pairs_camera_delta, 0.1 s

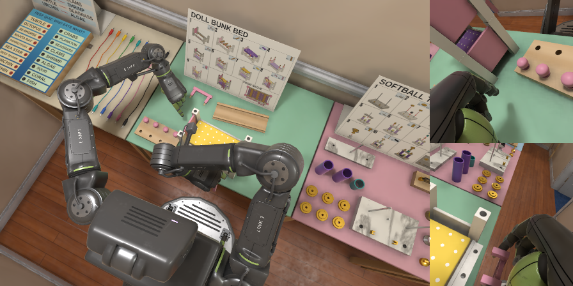R -5 90 888, 13 9 99, 87 46 -16, 32, tips 14 13 125, 15 76 125, 6 44 67, -10 42 60, -21 40 54. L -162 -156 1104, 0 31 95, -58 -78 26, 70, tips 15 11 123, 15 -103 125, 6 -43 74, -10 -40 66, -21 -39 59. Base. Camera 1829, -1 -31 -95

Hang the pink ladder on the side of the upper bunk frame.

R: position x=+5 y=-8 z=+7 rotation rx=+0.4 ry=+0.0 rz=+0.2 grip=-15 thumb thumb_x=+0 thumb_y=+6 thumb_z=+0 index index_x=+0 index_y=-5 index_z=-1 middle middle_x=+0 middle_y=+0 middle_z=+0 ring ring_x=+0 ring_y=+0 ring_z=+0 little little_x=+0 little_y=-1 little_z=+1 | L: position x=-1 y=+0 z=+0 grip=+1 thumb thumb_x=+0 thumb_y=+0 thumb_z=+0 index index_x=+0 index_y=-2 index_z=+0 middle middle_x=+0 middle_y=+0 middle_z=+0 ring ring_x=+0 ring_y=+0 ring_z=+0 little little_x=+1 little_y=+0 little_z=+0 | base forward=+0 left=+0 turn_left=+0.0
